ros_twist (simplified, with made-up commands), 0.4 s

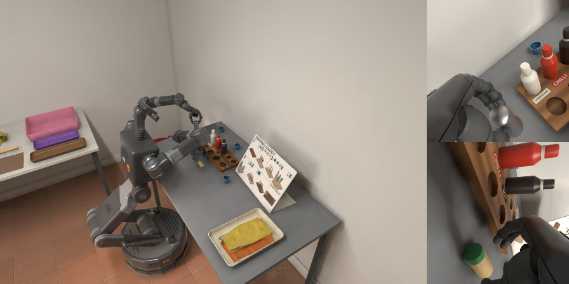R 425 -65 51, -6 -67 -74, 100 -9 0, 54, tips 15 12 125, 23 81 126, 6 81 125, -10 40 66, -21 39 59. L 537 197 187, -3 -18 -98, -98 21 -1, 28, tips 15 -25 124, 24 -68 125, 6 -68 126, -10 -43 56, -22 -42 51. Base. Camera -231 -1437 1281, 40 71 -58, 86 -50 -2

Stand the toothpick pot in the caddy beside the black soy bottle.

right_twist: {linear: {x: -0.003, y: 0.000, z: -0.058}, angular: {x: 0.00, y: 0.00, z: 0.06}}
right_gripper: {position: 0.041}
right_thumb: {thumb_x: 0.001, thumb_y: 0.015, thumb_z: -0.001}
right_index: {index_x: 0.000, index_y: -0.012, index_z: -0.001}
right_middle: {middle_x: 0.000, middle_y: -0.011, middle_z: -0.001}
right_ring: {ring_x: 0.000, ring_y: 0.000, ring_z: -0.004}
right_little: {little_x: 0.000, little_y: 0.000, little_z: 0.000}
left_twist: {linear: {x: 0.000, y: 0.000, z: 0.000}, angular: {x: 0.00, y: 0.00, z: 0.00}}
left_gripper: {position: 0.013}
left_thumb: {thumb_x: 0.000, thumb_y: 0.000, thumb_z: 0.000}
left_index: {index_x: 0.000, index_y: 0.000, index_z: 0.000}
left_middle: {middle_x: 0.000, middle_y: 0.000, middle_z: 0.000}
left_ring: {ring_x: 0.000, ring_y: 0.000, ring_z: 0.000}
left_little: {little_x: 0.000, little_y: 0.000, little_z: 0.000}
cmd_vel: {linear: {x: 0.000, y: 0.000}, angular: {z: 0.000}}
